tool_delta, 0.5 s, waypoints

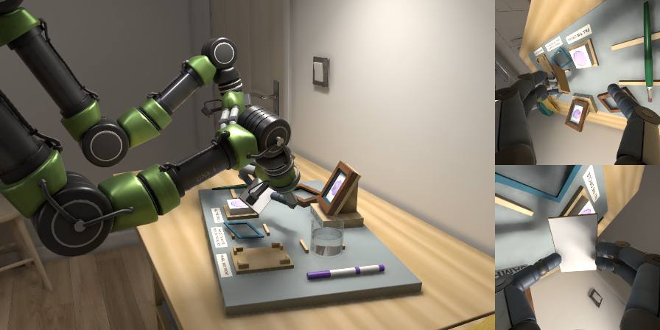R 26 362 965, -23 56 80, -76 -62 22, 45, tips 0 -30 129, 12 32 131, -12 32 131. L -25 302 1082, 10 80 -59, 34 53 77, 93, tips 0 55 145, 12 -54 147, -12 -55 147. Base. Camera 1310, -1 30 95, 100 2 0

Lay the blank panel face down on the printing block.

R513533464465465556485t500510496i500492497m500494498 L487437524536491526499t500501500i500500500m500500500 B500500500
